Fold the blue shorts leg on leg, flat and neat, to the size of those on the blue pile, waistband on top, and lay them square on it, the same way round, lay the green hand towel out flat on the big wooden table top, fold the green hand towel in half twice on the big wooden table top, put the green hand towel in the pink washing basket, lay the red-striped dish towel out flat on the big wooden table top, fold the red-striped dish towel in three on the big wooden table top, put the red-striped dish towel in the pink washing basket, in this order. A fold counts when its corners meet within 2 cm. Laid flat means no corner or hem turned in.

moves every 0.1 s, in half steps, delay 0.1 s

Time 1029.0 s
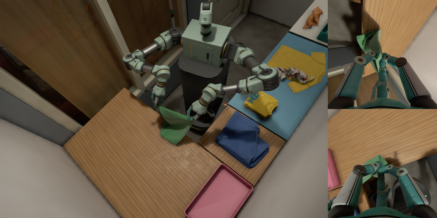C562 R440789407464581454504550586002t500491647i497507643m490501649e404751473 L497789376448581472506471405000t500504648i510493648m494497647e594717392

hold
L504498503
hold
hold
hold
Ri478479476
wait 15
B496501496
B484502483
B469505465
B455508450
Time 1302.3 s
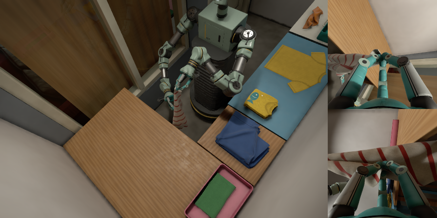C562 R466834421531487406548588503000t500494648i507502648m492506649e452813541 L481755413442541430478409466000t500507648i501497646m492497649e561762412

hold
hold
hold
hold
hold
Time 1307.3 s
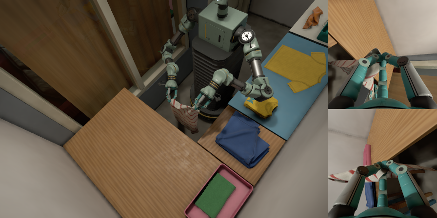C562 R460823431487535407525592531000t500494648i507501647m493507649e455820553 L507774388434541436478409464000t500507648i501497646m492497649e607779409

hold
hold
R500498502 L497498504
hold
hold
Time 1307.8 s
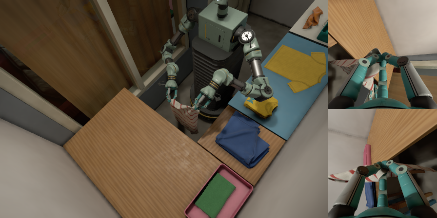C562 R460823431487535407526592531000t500494648i507501647m493507649e455820553 L507774388434541436478409464000t500507648i501497646m492497649e607779409

L499496504
hold
hold
hold
hold
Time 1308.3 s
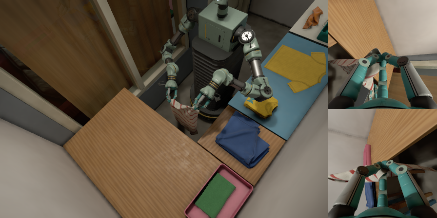C562 R460823431487535407525592531000t500494648i507501647m493507649e455820553 L506774388435541436478409464000t500507648i501497646m492497649e607779409

hold
hold
hold
hold
hold
hold
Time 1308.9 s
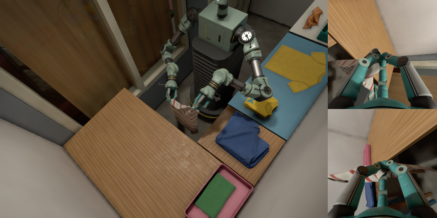C562 R460823431487535407525592531000t500494648i507501647m493507649e455820553 L506774388435541436478409464000t500507648i501497646m492497649e607779409

hold
hold
hold
hold
hold
hold
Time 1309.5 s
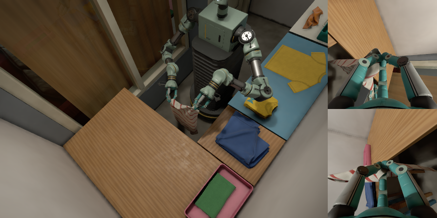C562 R460823431487535407525592531000t500494648i507501647m493507649e455820553 L506774388435541436478409464000t500507648i501497646m492497649e607779409

hold
hold
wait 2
B504500500
B512500500
R498498502 B523501500
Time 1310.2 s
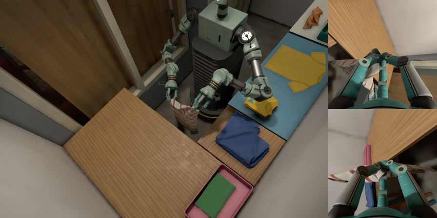C562 R460822431487534407525592530000t500494648i507501647m493507649e454820552 L506774387434540436479409464000t500507648i501497646m492497649e605779407

B532502500
B541502500
B547502500
B552502499
R501496504 B553502499
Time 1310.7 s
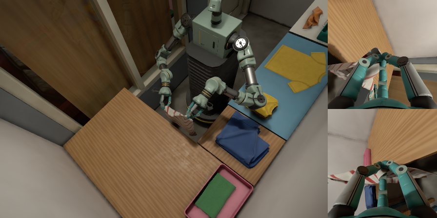C562 R447823416487535407526592531000t500494648i507501647m493507649e444820540 L493775372435541436478409464000t500507648i501497646m492497649e595779396

B553502500
B550502500
B546502500
B540502499
B531501500
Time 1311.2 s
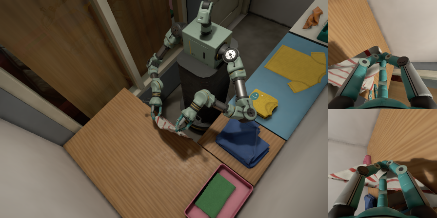C562 R430823396487535407526592531000t500494648i507501647m493507649e427820520 L476775353434541436478409464000t500507648i501497646m492497649e578779376

B521501500
B511500500
hold
hold
hold
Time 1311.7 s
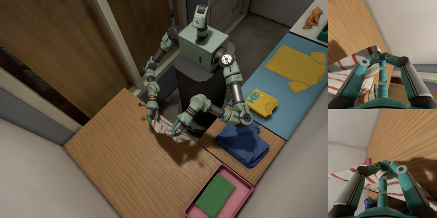C562 R425822392487534407525592530000t500494648i507501647m493507649e420820513 L471774348434540436479409464000t500507648i501497646m492497649e572779368

hold
hold
hold
hold
hold
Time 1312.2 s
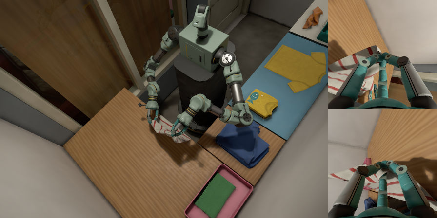C562 R425823391487535407526592531000t500494648i507501647m493507649e420820513 L471774347434541437478409464000t500507648i501497646m492497649e571779368

L501496504
hold
hold
R498498500 L496498499
R496498499 L492498497
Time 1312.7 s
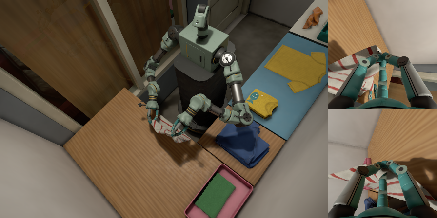C562 R425823391487535407526592531000t500494648i507501647m493507649e420820513 L471774347434541436478409464000t500507648i501497646m492497649e571779368

R494498499502500498500 L485500491
R490498498 L480500486
R488500498503500496500 L472502483
R487502496503500496500 L469504479
R487502496505500497500 L469506479
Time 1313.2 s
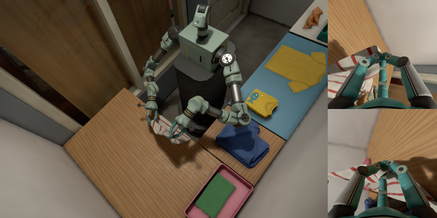C562 R423823390488536408527591532000t500494648i507501647m493507649e419818512 L466775344434541437478409464000t500507648i501497646m492497649e567780368

R487500496505500497500 L469506477
R487500496505500497500 L471508479
R487502496503500496500 L471508477
R487502494503500496500 L471510479
R487502494503500496500 L471510477
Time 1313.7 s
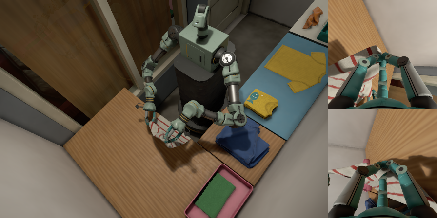C562 R420824388489539409530589535000t500494648i507501647m493507649e417816511 L459778338434541437478409464000t500507648i501497646m492497649e562781368

R487502494505500497500 L471510479
R489502494505500497500 L471510479
R491502494505500497500 L473510477
R491502494503500496500 L473512477
R491502494503500496500 L475512478
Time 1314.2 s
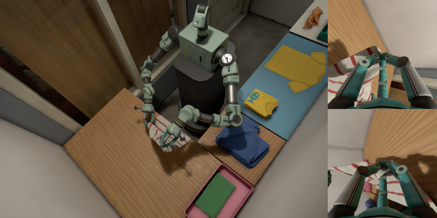C562 R417825387490543410532587537000t500494648i507501647m493507649e415813509 L453781332434541437478409464000t500507648i501497646m492497649e557783369

R491504494503500496500 L475512478
R491502492505500497500 L477514478
R493502493505500497500 L477514478
R493502493503500496500 L477516478
R493504495503500496500 L477516478
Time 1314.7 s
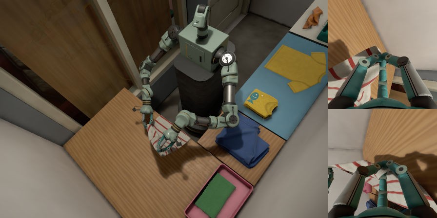C562 R415827385491545411534585540000t500494648i507501647m493507649e414811506 L448785327434541437478409464000t500507648i501497646m492497649e553784369

R493504495503500496500 L477518478
R491504492503500496500 L477518478
R493504493503500496500 L477520480
R493504493505500497500 L477520480
R495504495 L479522480
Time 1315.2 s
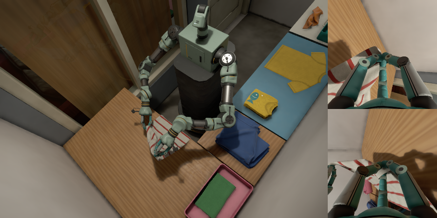C562 R413829383492548412537583542000t500494648i507501647m493507649e413809504 L442790321434541437478409464000t500507648i501497646m492497649e548785370

R493504495505500497500 L479522478
R493506495 L479524480
R493504495503500496500 L479524480
R493508495503500496500 L479524480
R493506495503500496500 L481524481
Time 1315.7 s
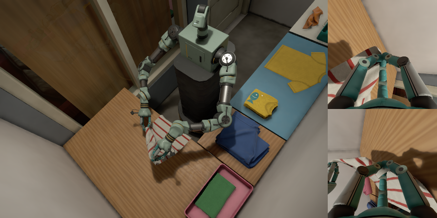C562 R411830381493550414539581544000t500494648i507501647m493507649e412808502 L437796316434541437478409464000t500507648i501497646m492497649e543786372

R495506495503500496500 L483522483
R497504495502500498500 L484520485
R496502497502500498500 L488516490
L493510493
L496504499
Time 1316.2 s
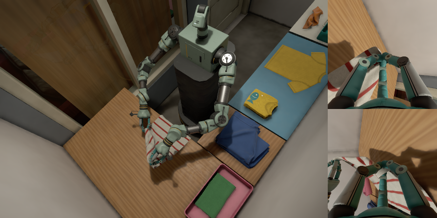C562 R410832380494552415540580545000t500494648i507501647m493507649e412806501 L434801312434541437478409464000t500507648i501497646m492497649e539786373

R502498502
hold
L502498502
hold
hold
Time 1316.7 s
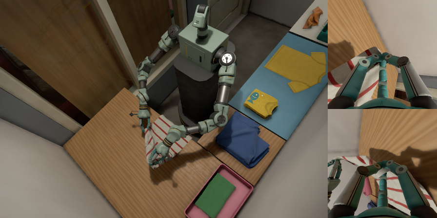C562 R410832380494552415540580546000t500494648i507501647m493507649e412806501 L434801312434541437478409464000t500507648i501497646m492497649e539786373

hold
hold
hold
hold
hold
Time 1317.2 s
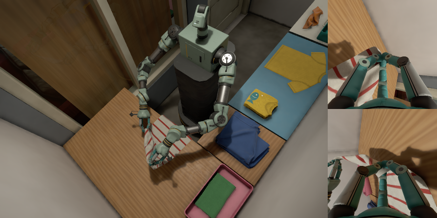C562 R410832380494552415540580546000t500494648i507501647m493507649e412806501 L434801312434541437478409464000t500507648i501497646m492497649e539787373

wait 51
Rm537476465
hold
hold
hold
hold
hold
hold
hold
hold
hold
hold
hold
hold
hold
hold
hold
R500498502 L500500502
R500500500 L498506500
R498502498 L494516497
R498504498 L493522493
R496506497 L491530492
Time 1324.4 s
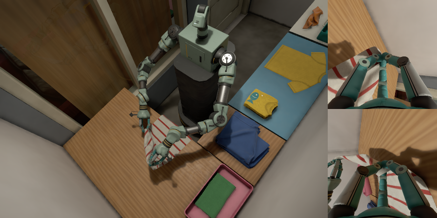C562 R410833379494552415540580545000t500494648i507500647m493507649e412806500 L433804311434541437478409464000t500507648i501497646m492497649e537787374

R496506497 L489534490
R498506498 L489538492
R496506497 L491538492
R496508497e506502489 L493538495498498500500
R496508497e506502489 L494538497
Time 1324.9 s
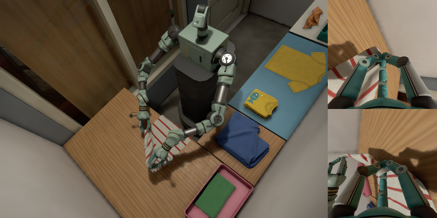C562 R409835378494552415540580546000t500494648i507500647m493507649e413806499 L430812309435541436478409464000t500507648i501497646m492497649e534790376

R498506498502500498500e506500489 L496538499
R498506498 L498536498
R498504498502500498500 L500538502
R498506498502500498500 L502538502
R498506500505500497500 L503540505
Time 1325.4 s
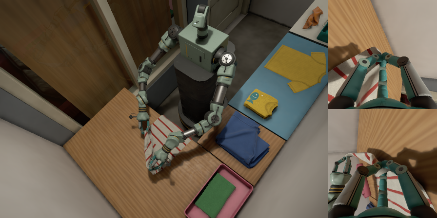C562 R408837377495553415541578547000t500494648i507500647m493507649e414807498 L430821308435541436478409465000t500507648i501497646m492497649e531793378

R498504498505500495500 L502538502
R498504498505500495500 L501540504
R498504498505500495500 L501540504
R498506500 L501540504
R498504500505500497500 L501538504
